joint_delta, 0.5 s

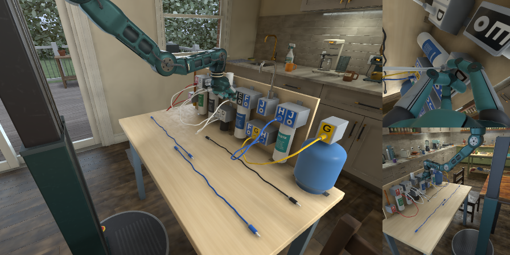R joints 3 40 60 0 -100 1, 683 -33 249, 65 -5 -76, 76 -6 65, 21, tips 0 29 107, 10 6 150, -14 8 152. Torso joints 839. Base. Camera 7 -735 579, 47 75 -46, 85 -53 0

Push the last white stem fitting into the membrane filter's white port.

R500473557500481501498t500500500i478488484m523486485 B500500500
